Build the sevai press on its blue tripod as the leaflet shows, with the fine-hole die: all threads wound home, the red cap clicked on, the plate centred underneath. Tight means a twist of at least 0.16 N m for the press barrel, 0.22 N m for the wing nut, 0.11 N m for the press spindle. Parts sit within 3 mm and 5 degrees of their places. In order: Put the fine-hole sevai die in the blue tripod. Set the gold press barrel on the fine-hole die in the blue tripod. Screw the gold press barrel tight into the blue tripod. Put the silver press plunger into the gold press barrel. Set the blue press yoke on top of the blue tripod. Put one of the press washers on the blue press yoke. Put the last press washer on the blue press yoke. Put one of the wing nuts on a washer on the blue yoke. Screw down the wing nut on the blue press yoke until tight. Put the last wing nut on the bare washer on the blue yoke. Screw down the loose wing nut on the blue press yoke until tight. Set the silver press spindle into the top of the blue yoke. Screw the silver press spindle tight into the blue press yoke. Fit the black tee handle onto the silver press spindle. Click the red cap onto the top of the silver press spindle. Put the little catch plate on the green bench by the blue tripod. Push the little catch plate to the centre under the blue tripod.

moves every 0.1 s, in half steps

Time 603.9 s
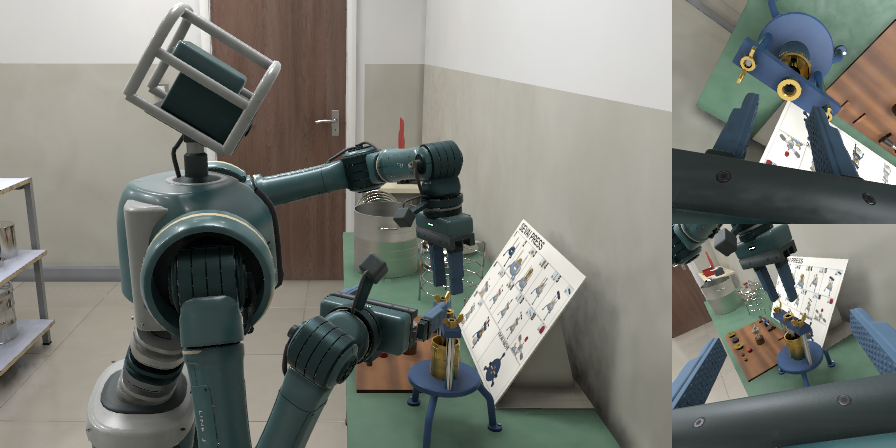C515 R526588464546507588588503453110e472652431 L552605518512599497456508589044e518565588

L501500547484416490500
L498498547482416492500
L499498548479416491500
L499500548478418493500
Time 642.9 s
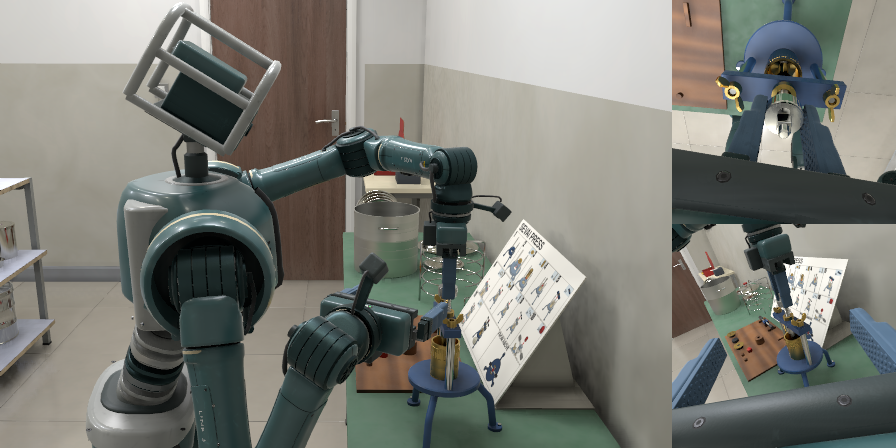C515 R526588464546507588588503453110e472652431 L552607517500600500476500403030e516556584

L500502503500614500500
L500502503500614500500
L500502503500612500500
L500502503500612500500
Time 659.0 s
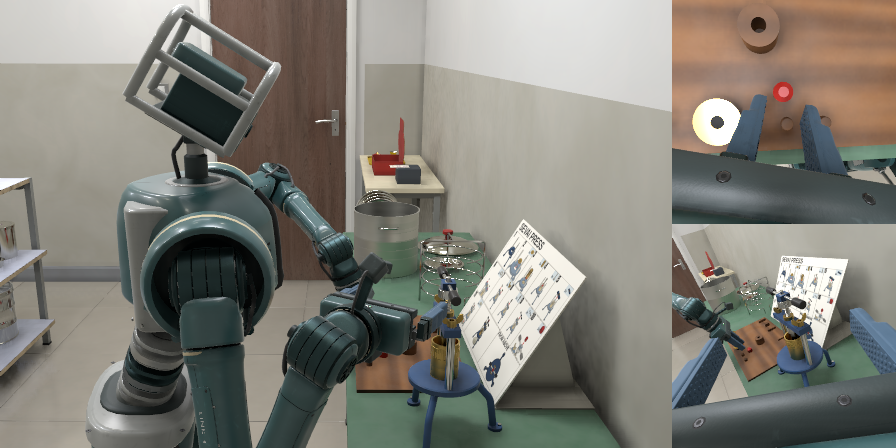C515 R526588464546507588588503453110e473652431 L526660586541591490477500403032e464586651

L511514498
L521528497499500498500
L521532497
L514528498
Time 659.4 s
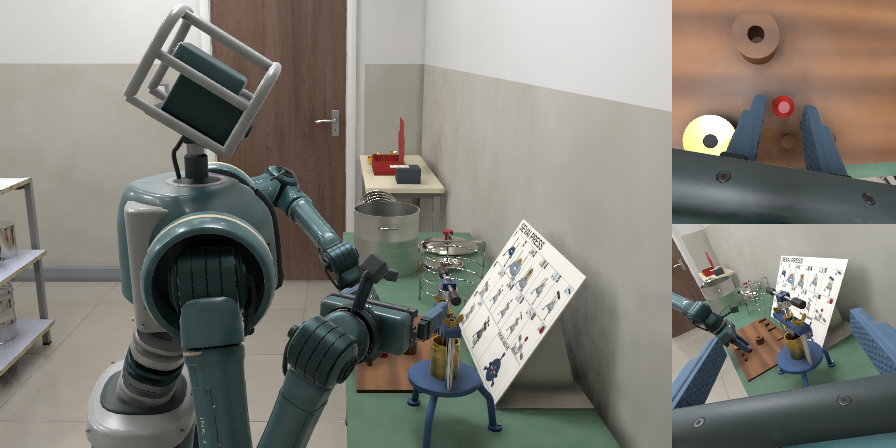C515 R526588464546507588588503453110e473652431 L530665585541591490477500403032e468588649

L507518499
L504508499
hold
hold
L500500500500500500468
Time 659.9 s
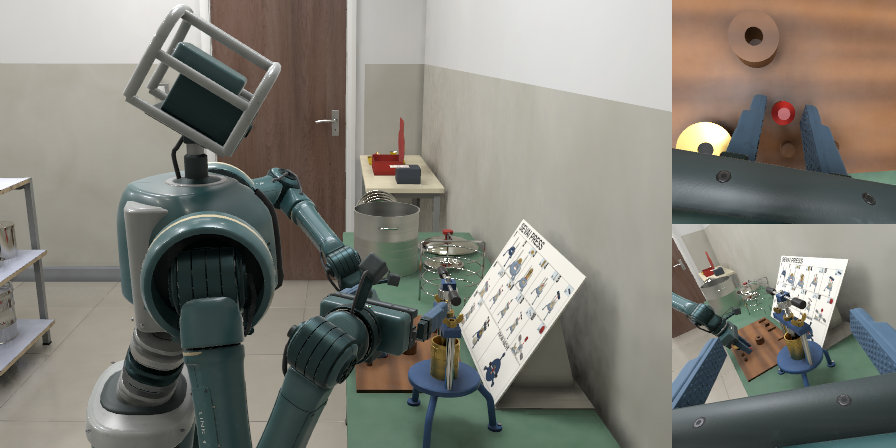C515 R526588464546507588588503453110e473652431 L531667585541590490477500403032e469589649

hold
hold
hold
hold
hold
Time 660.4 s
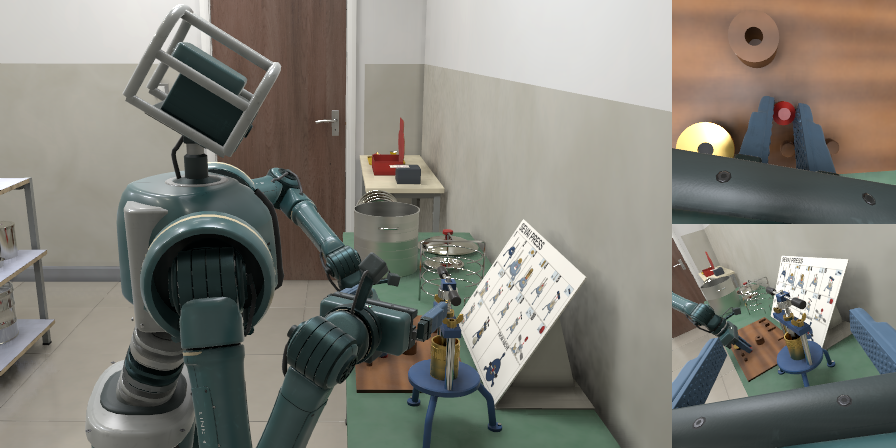C515 R526588464546507588588503453110e473652431 L531667585541590490477500403019e469589649

L498476501
L499448498
L502420493e491466505
L505406488e498462501
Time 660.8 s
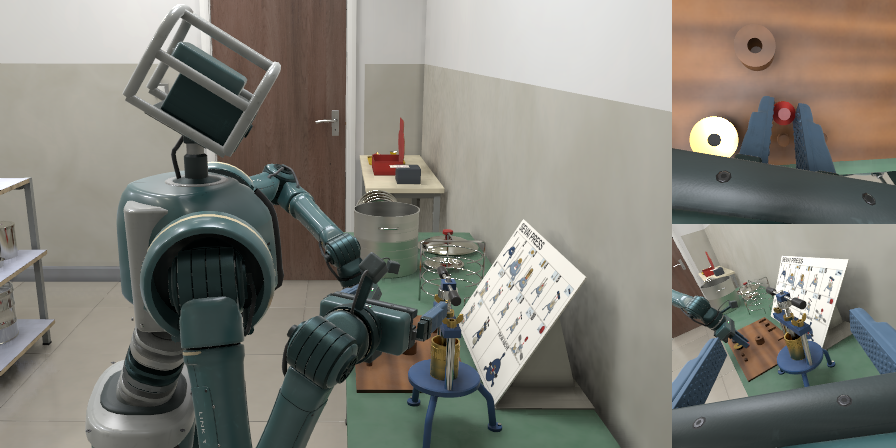C515 R526588464546507588588503453110e473652431 L531657585541590490477500403019e467585650

Re497498503 L508396475e512458495
L510394460500502500500
L516392442500504500500
L520394431500506500500
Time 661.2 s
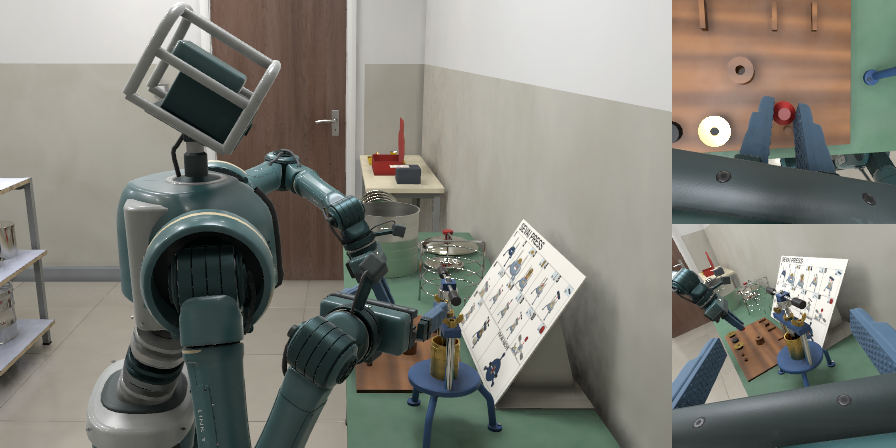C515 R526588464546507588588503453110e472652431 L533635577541590489475500403019e473576648

L522396424500506500500e570442459
L522398421500506500500e569434449
L524400417e569434439
L525406413498506501500e563440435
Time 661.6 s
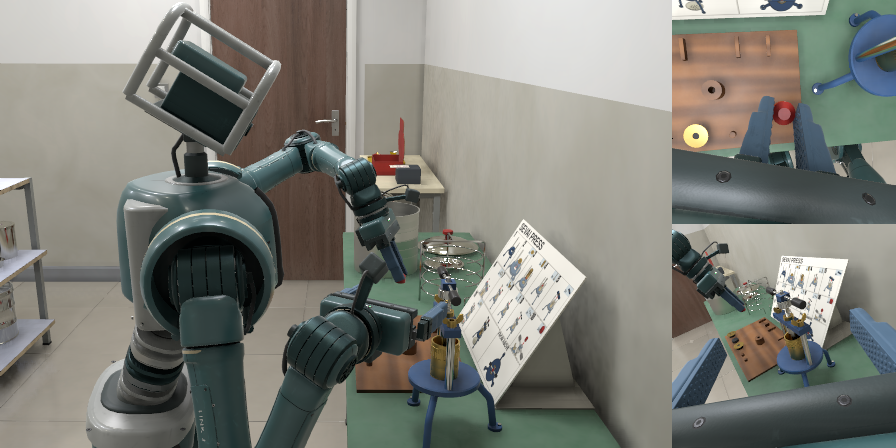C515 R526588464546507588588503453110e472652431 L537613560541591488472500404019e487563637

L526414407498506501500
L528422400500506500500
L528436392500508500500
L530448387499508498500
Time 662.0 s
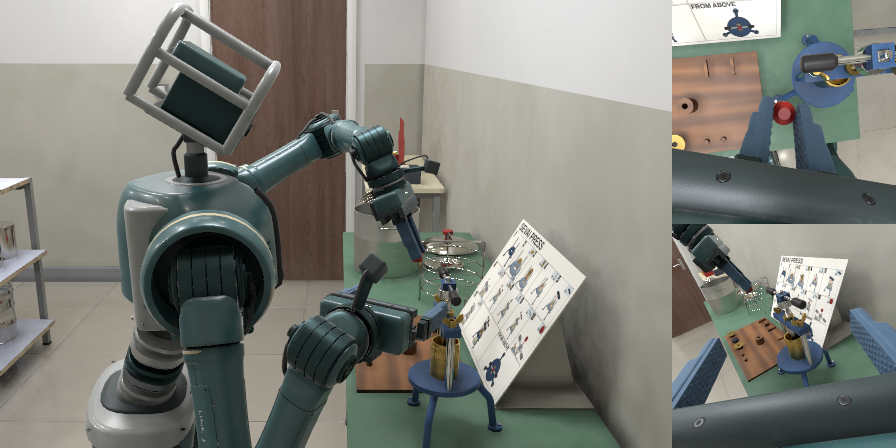C515 R526588464547507588588502453110e472652431 L543597539539591487467500406019e501552619

L530462393499508498500
L527474406499506498500
L518498435499504498500e520488441
L510516465
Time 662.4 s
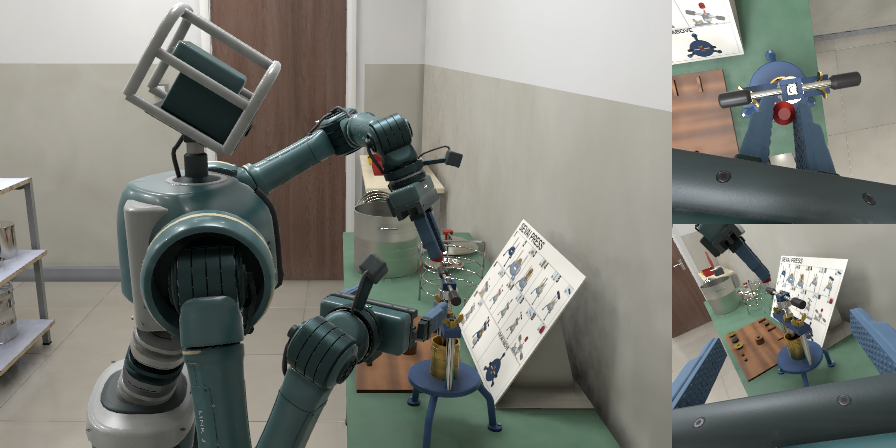C515 R526588464547507588588503453110e472652431 L548592520539591485463500407019e508548601

L505516490
hold
L501502502
hold
hold
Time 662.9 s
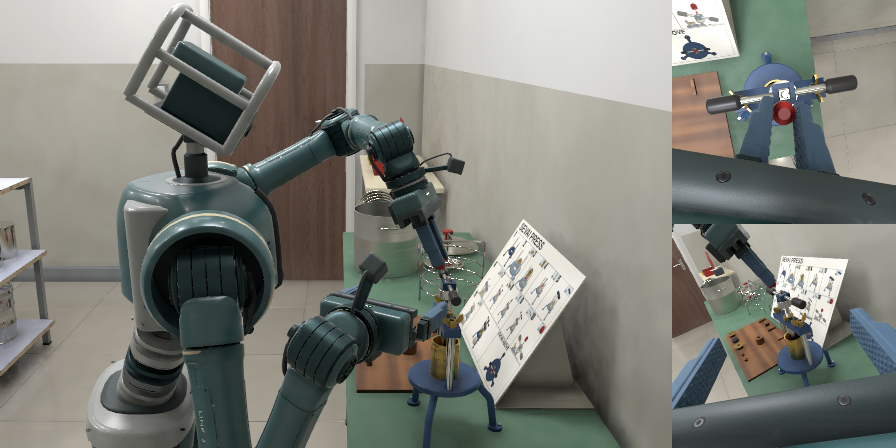C515 R526588464546507588588503453110e473652431 L549594518539591484463500407019e509549600

L504502499
L507504496
L509506495
L510506497
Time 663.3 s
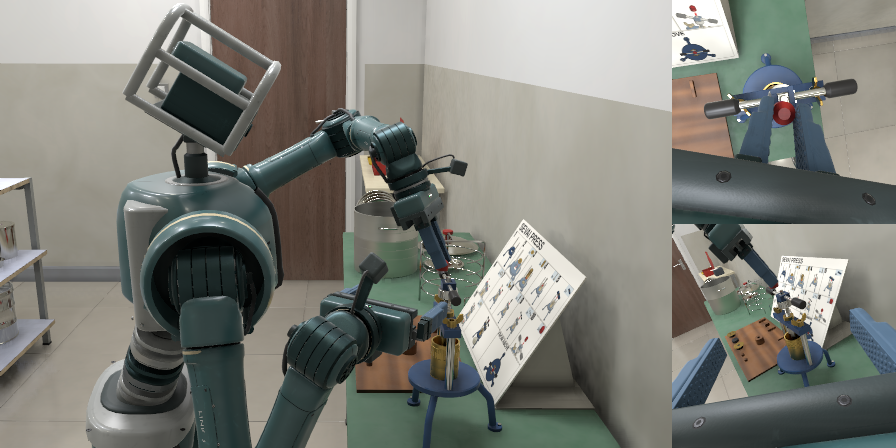C515 R526588464546507588588503453110e473652431 L550595518539591484463500407019e510549599

L510506497
L509506498500502500500
L507508496
L507508496
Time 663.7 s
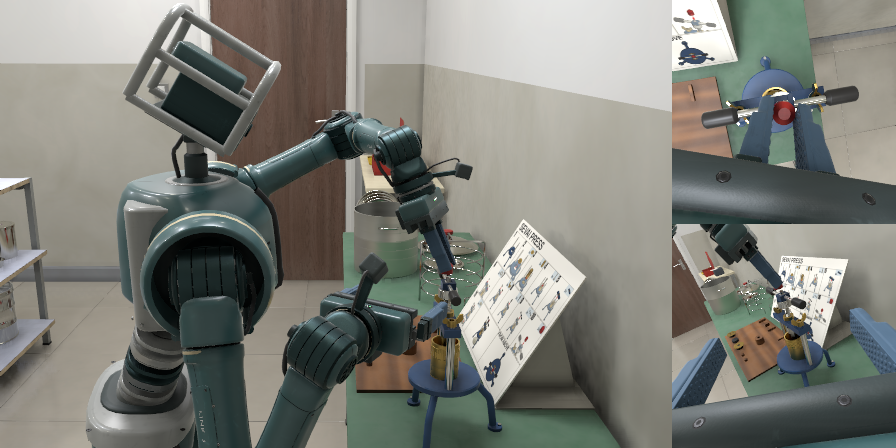C515 R526588464546507588588503453110e473652431 L552596517539591484462500407019e510550599

L506510498
L503510500
L501512502
L500512500
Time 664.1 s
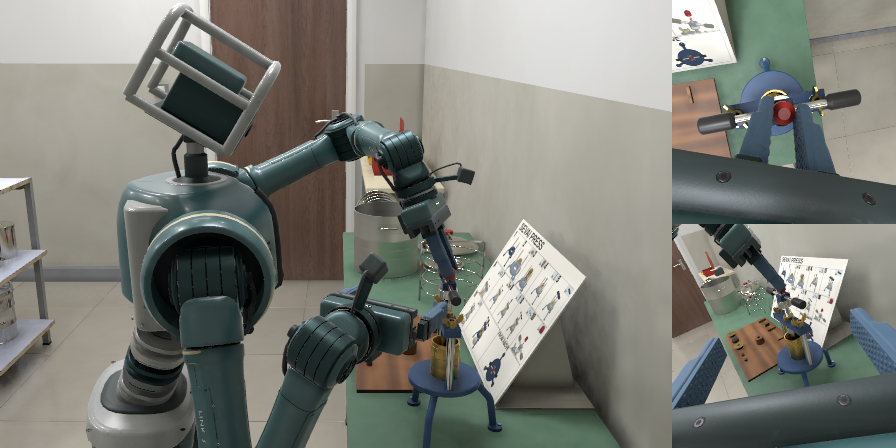C515 R526588464546507588588503453110e473652431 L552598517539590484462500408019e511551598

L500516500
L501520502
L501516502
L503518500
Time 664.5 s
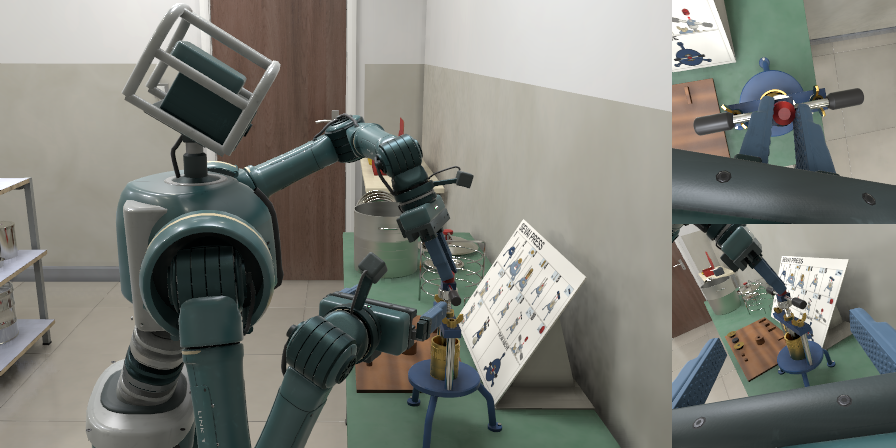C515 R526588464546507588588502453110e472652431 L552599517540590483462500408019e511552599

L503524500
L503502500501500502500
hold
hold
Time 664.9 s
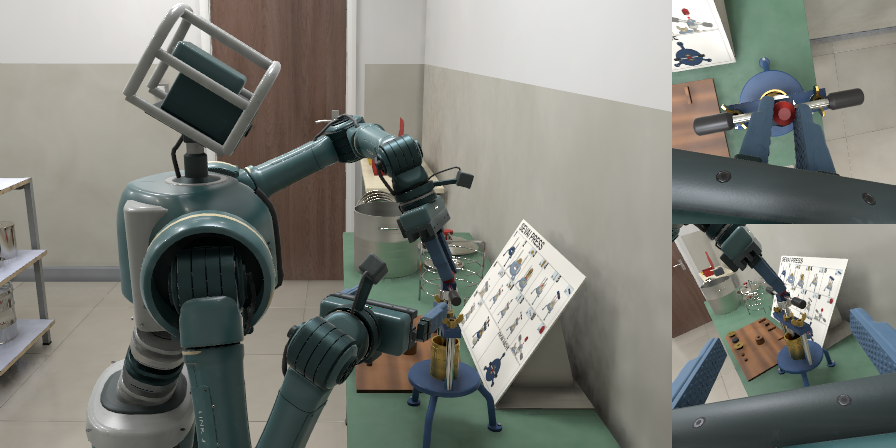C515 R526589464546507588588503453110e472652431 L552599517539590484462500408019e511552599

hold
hold
hold
L501500502
L501498502
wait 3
L503500500503500500514
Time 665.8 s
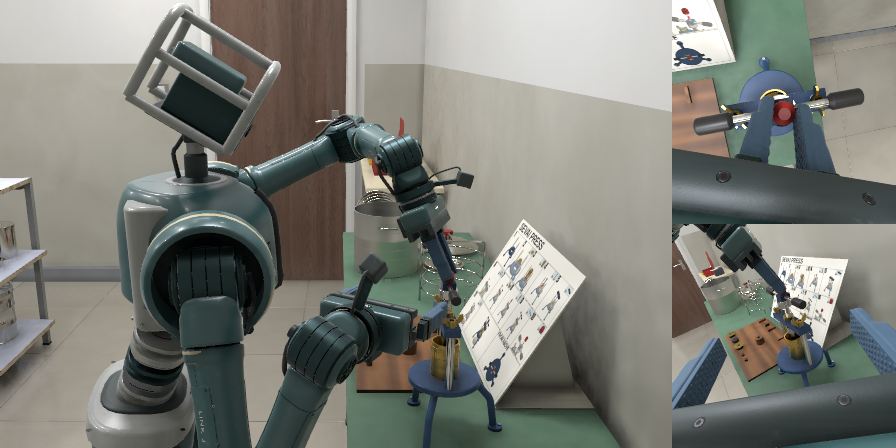C515 R526588464546507588588503453110e473652431 L552599517539590483462500408019e511552599

L501500502503500500511
L501500502
hold
hold
hold
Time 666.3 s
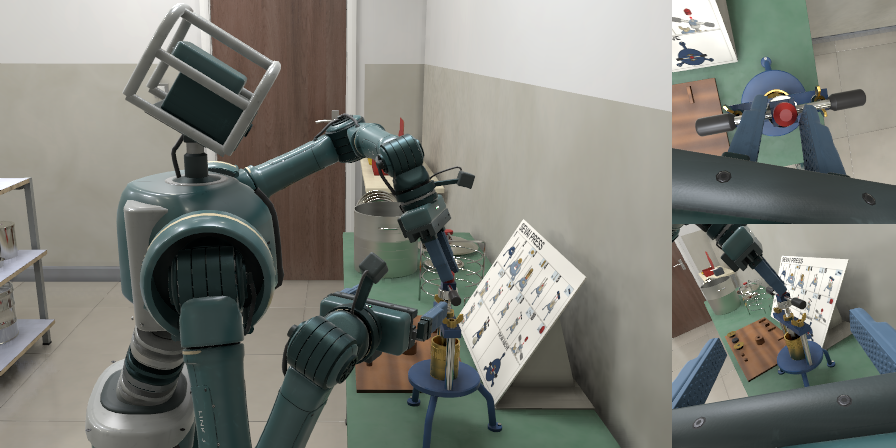C515 R526588464546507588588503453110e473652431 L553599517539591485462501408030e511552598

R500496500 L500496500
R500488500e500486500 L500488500e500488500
R500474500e498472501 L500474500e500472500
R500460500e500460500 L500460500e500460500
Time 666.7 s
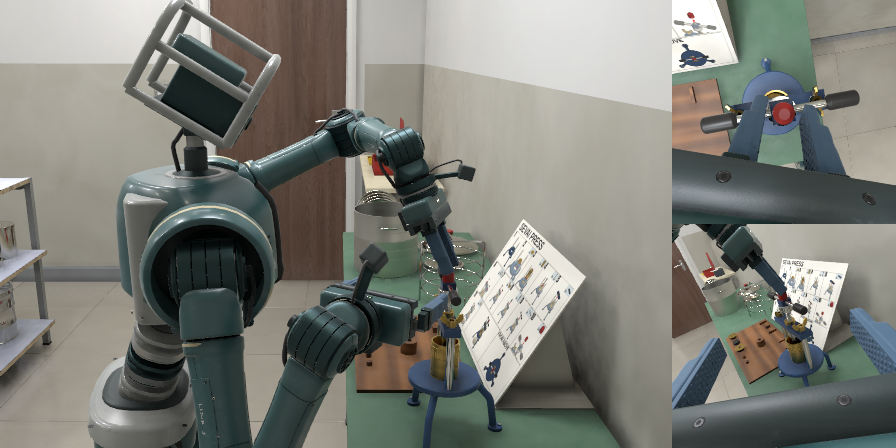C515 R526584464546507588588503453110e473649431 L553595517539591485462501408030e511549598

R500450500e505454493 L500450500e498456501
R500450500e505454493 L500448500e500454500
R500452500e505454496 L500452500e500456500
R500456500e502456499 L500456500e500456500
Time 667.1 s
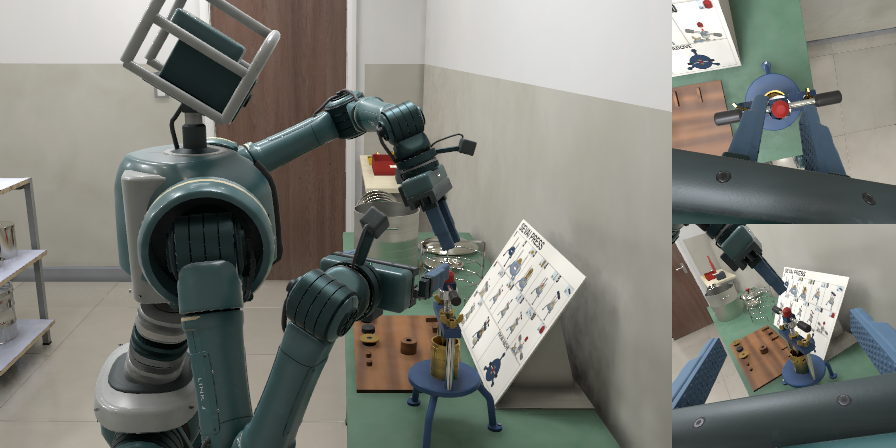C515 R526574464546507588588503453110e474640430 L552584517539591485462501408030e511539598

R500458500e500458500 L500460500e500458500
R500458500e498460501 L500460500e500458500
R500458500e500458503 L500460500e500458500
R500458500e500458503 L500458500e500458500
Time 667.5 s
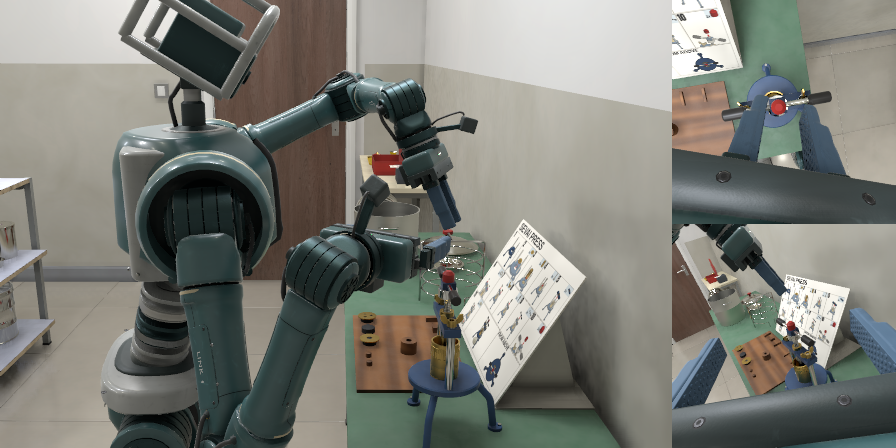C515 R526565464546507588588503453110e474631429 L552576517539591485462501408030e511530598

R500460500e498458501 L500460500e500458500
R500460500e498460501 L500460500e500458500
R500460500e498460501 L500460500e500460500
R500466500e495462507 L500464500e501462502
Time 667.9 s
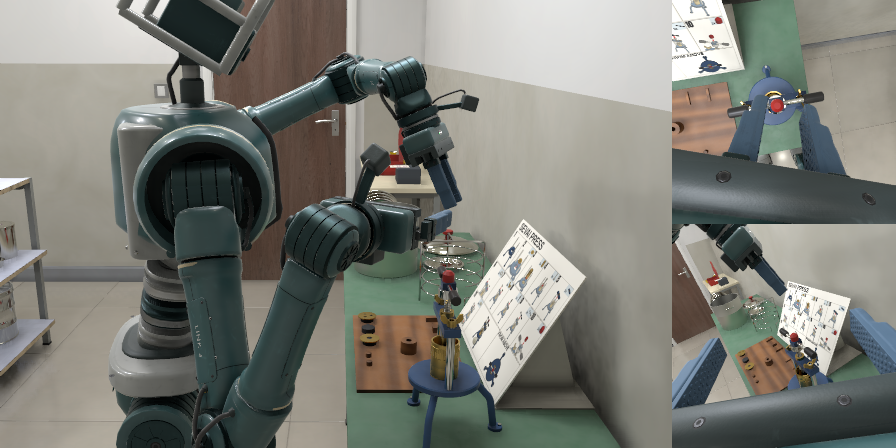C515 R526556464546507588588503453110e474622430 L552567517539591485462501408030e511521598

R500478500e491472511 L500476500e501470502
Re494486508
R500498500 L500500500
hold
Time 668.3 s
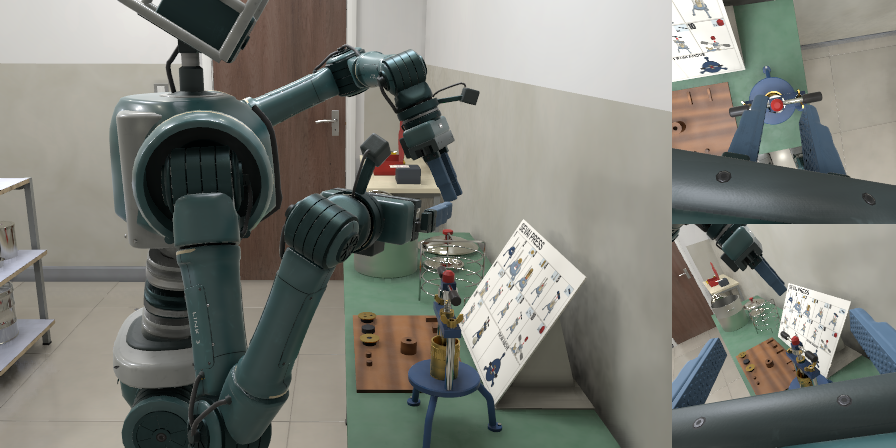C515 R526555464546507588588503453110e472618431 L553565517539591485462501408030e511518598

hold
L494504521500496503492
L486514546500494506500
L480524575501490507500
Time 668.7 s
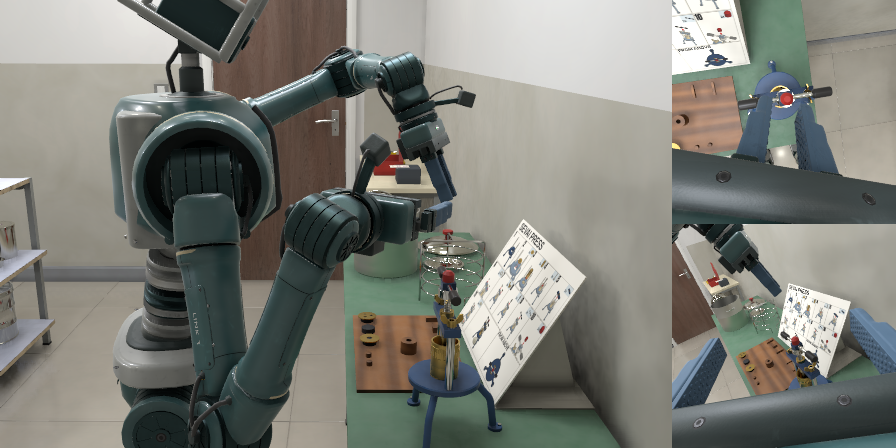C515 R526554464546507588588503453110e472618431 L551567523537592486465500406022e510518602

L474528593503488510500
L470532607505486512500
L467536612505486512500
L467538615505484512500e448520581
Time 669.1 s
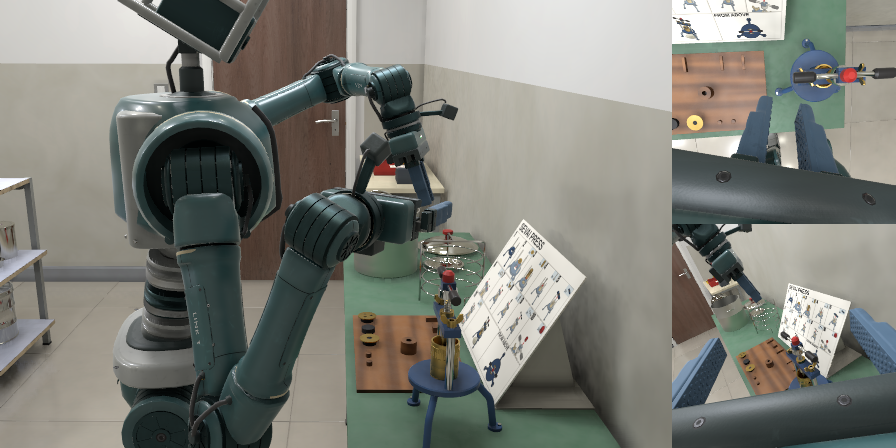C515 R526554464546507588588503453110e472618431 L544574546531595492474500403022e503523619

L468536617506484513500e443520578
L468534617506484513500e437524575
L467536615506486513500e434530570
L467536615508484512500e430526563
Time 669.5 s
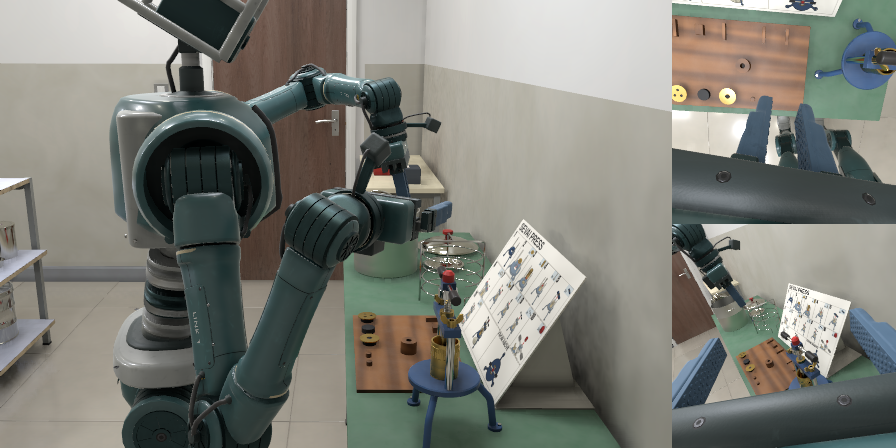C515 R526554464546507588588503453110e472618431 L538582570523597498485502401022e489528635

L467536615506484510500
L465536616506484510500
L467536618508484512500
L468536617509484511500
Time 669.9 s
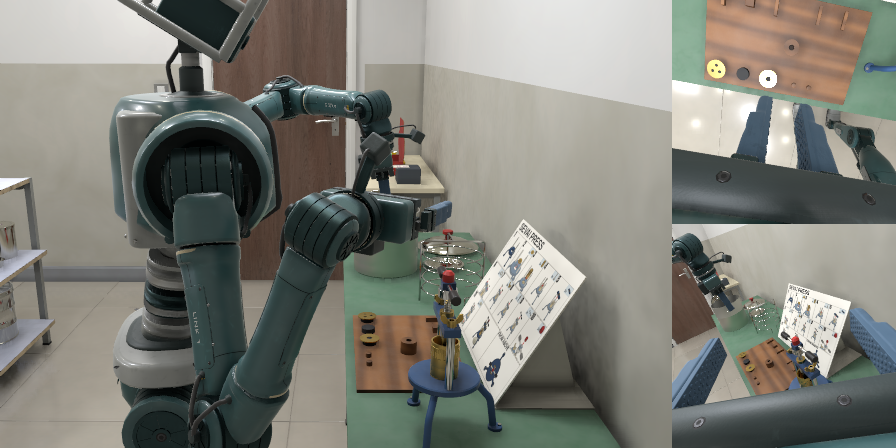C515 R526554464546507588588503453110e472618431 L531590595516599505497506400022e473535646

L468536617508484509500
L465534616508484509500
L465534616509484511500
L467534615511484509500
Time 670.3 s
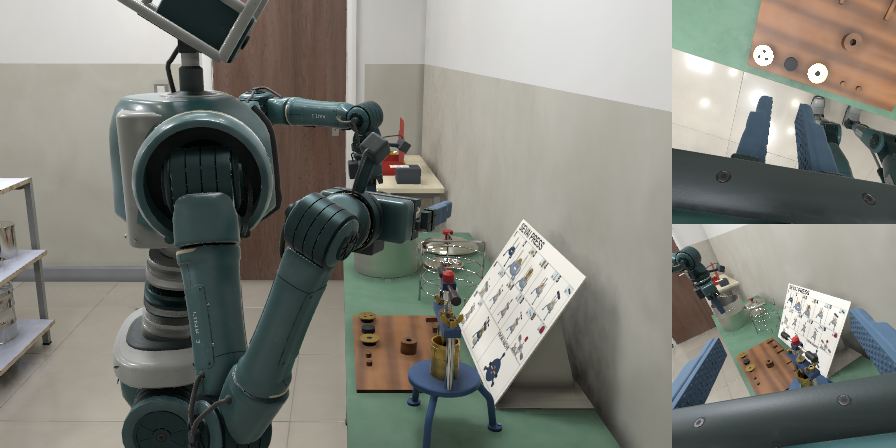C515 R526554464546507588588503453110e472618431 L524597620508599512508511401022e457542652

L468536617509484508500
L468534617509484508500
L465534616511484509500
L467534615512484508500
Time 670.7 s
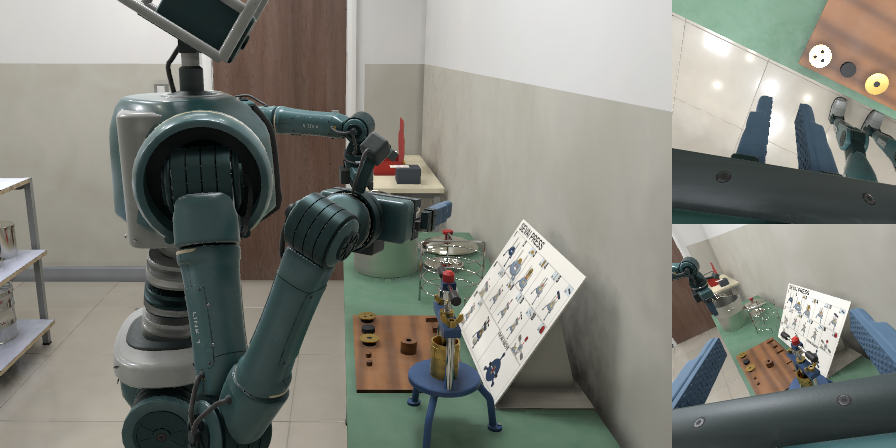C515 R526554464546507588588503453110e472618431 L517604644500598519518519404022e445546653

L467534615511484507500
L467534615511484507500
L468534614511484507500
L472536600510486505500
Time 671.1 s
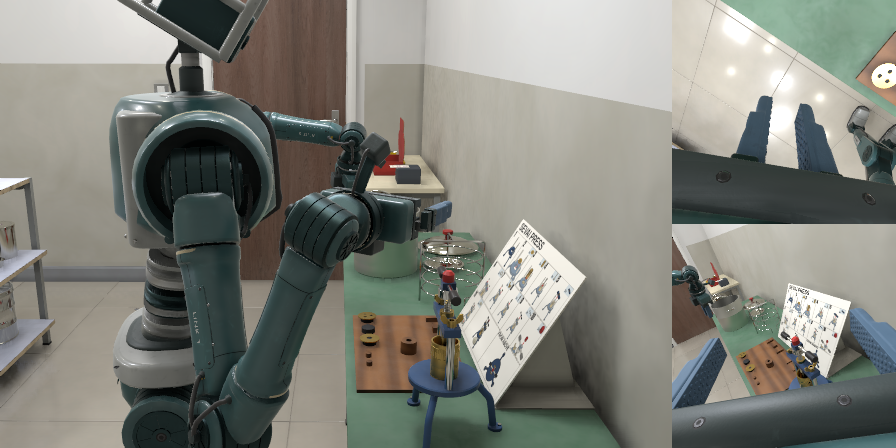C515 R526554464546507588588503453110e472618431 L510612668492596526528527408022e440548653

L476534583508490503500
L484532556507494502500
L493530529
L498518510
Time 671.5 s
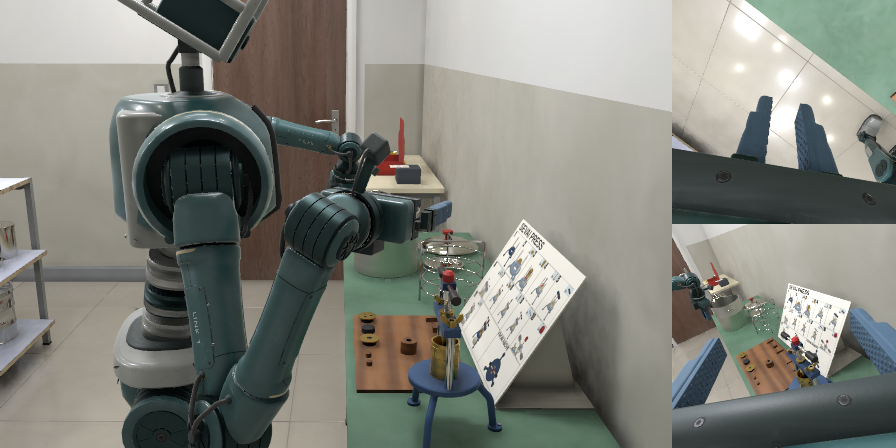C515 R526554464546507588588503453110e472618431 L507619679490595529531530410022e440549653

hold
L502500499500500500500
L502500499
hold
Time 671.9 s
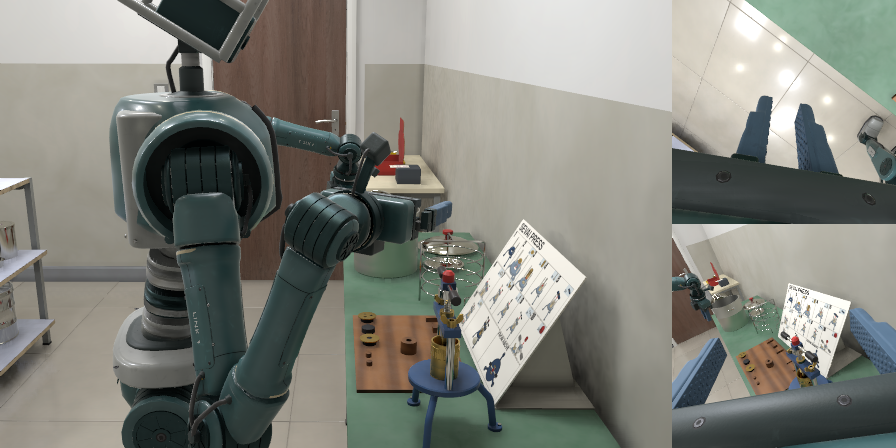C515 R526554464546507588588503453110e472618431 L507619679490595529531530410022e440549653

B500501499
B499504497
B499507495
B498511493
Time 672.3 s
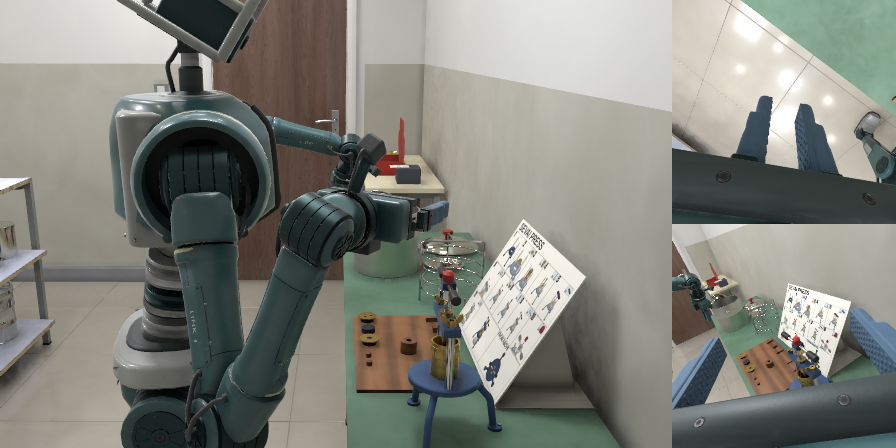C515 R525554465547507588588503452110e471618432 L508619680490595529530530410022e440549655

B498513491
B497516488
B497519486
B497522485
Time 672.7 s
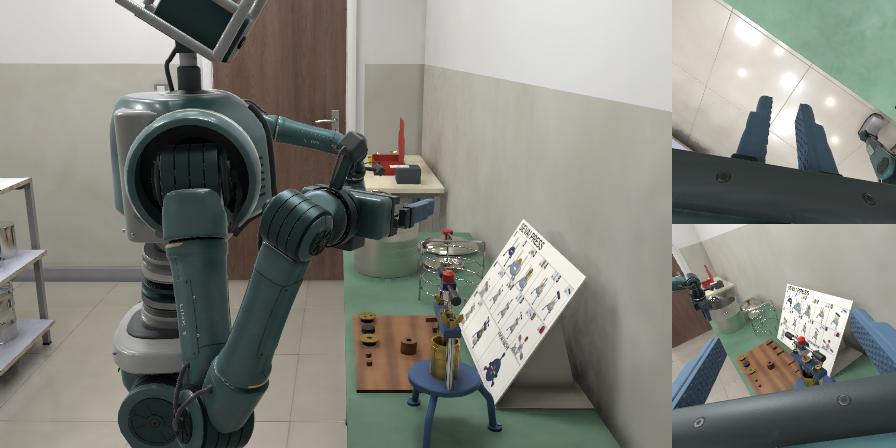C515 R521554469550507586586503449110e466618438 L511619684491595529527530409022e443549661

B497524484
B496526482
B495528479
B495530478
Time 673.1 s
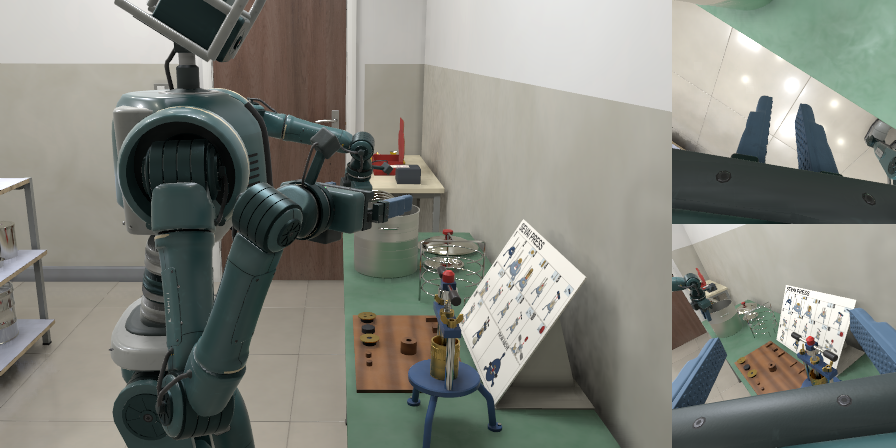C515 R515554475555507583583503445110e459618447 L517619691493595530522530407022e447549671

B495533477
B495535476
B495536474
B495537473
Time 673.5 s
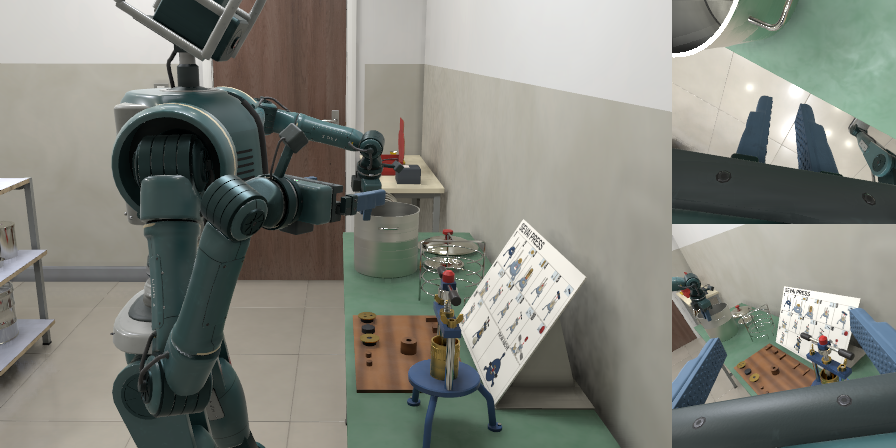C515 R507554485561507579579503439110e450618460 L525619699495595530515530406022e454549684

B494538473
B494539472
B494540471
B494541471
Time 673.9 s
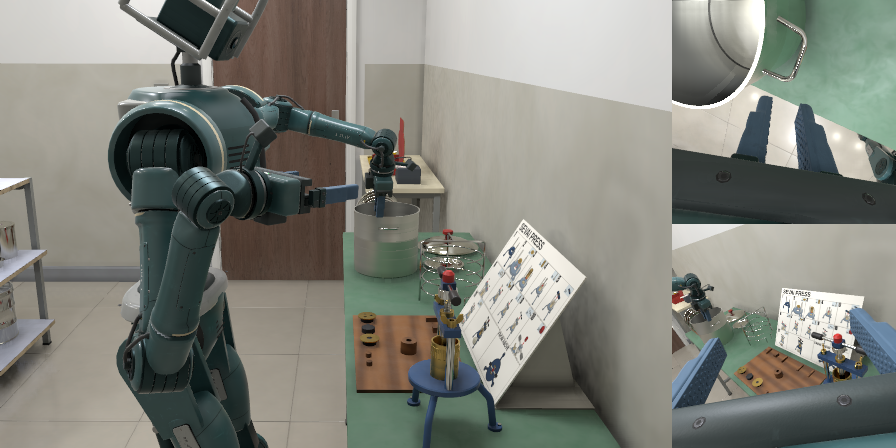C515 R499554495568507573573503432110e440618475 L535619707497595530507530405022e463549698

B494541471
B494541471
B495541471
B495541471
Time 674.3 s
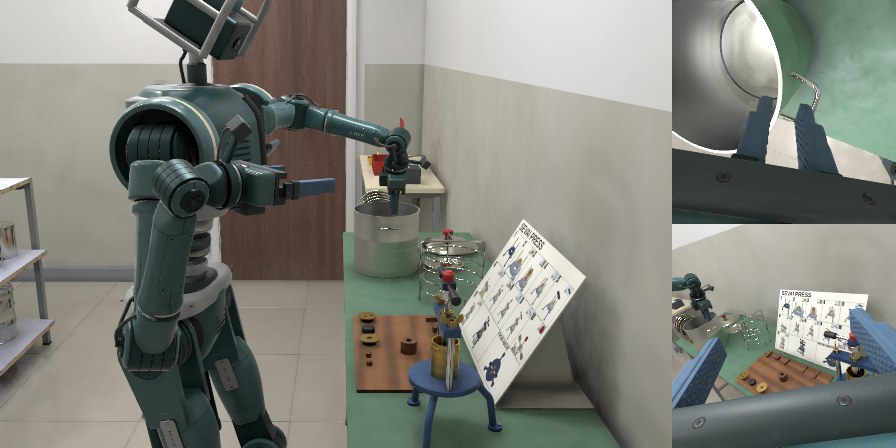C515 R492554507574507567567503426110e431618492 L546619716500595530499530405022e474549713

B494540471
B494539472
B494538473
B495537474
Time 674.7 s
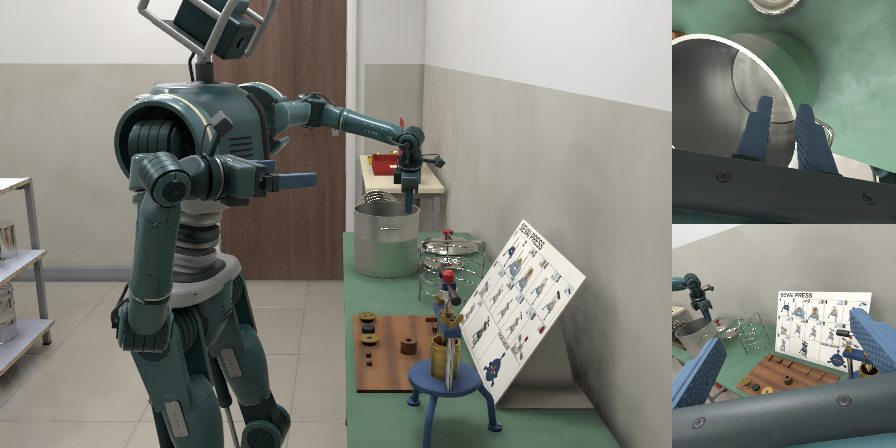C515 R486554519579507561561503421110e425618509 L558619722503595530491530405022e485549725

B495535475
B495534476
B495532477
B495530479
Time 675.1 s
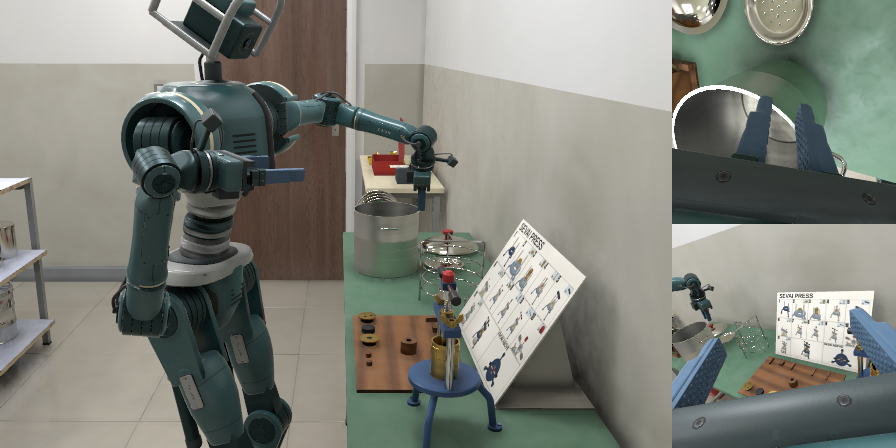C515 R482554529583507555555503417110e420618524 L568619727505595530485530406022e495549736

B496528480
B496525482
B496523484
B497520486
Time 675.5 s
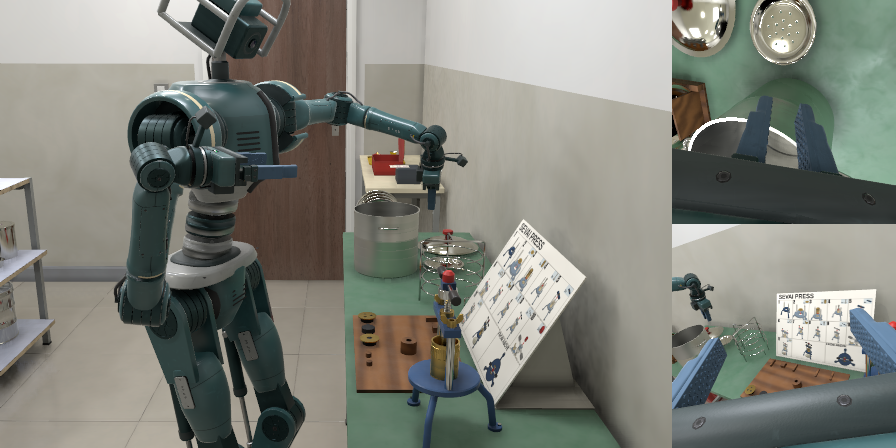C515 R480554537586507551551503414110e417618536 L575619730506595530480530407022e504549743

B497518487
B498515489
B498512491
B499509493
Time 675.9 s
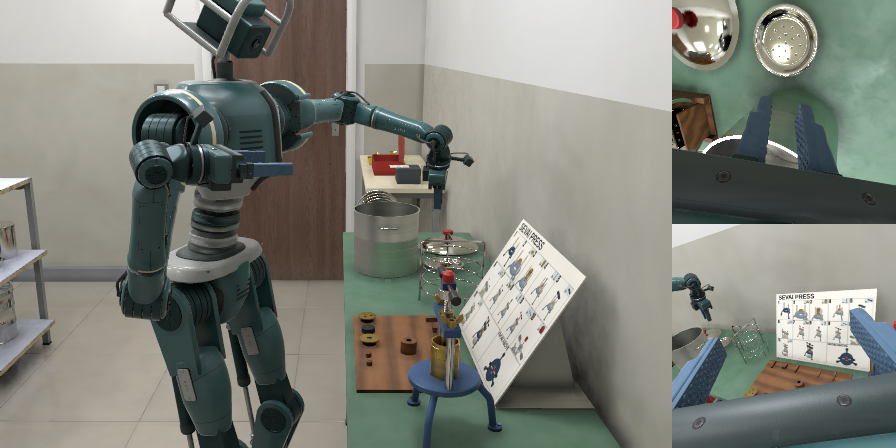C515 R479554542587507548548503413110e416618543 L580619732507595529477530408022e509549747

B499506496
B499503498
hold
hold
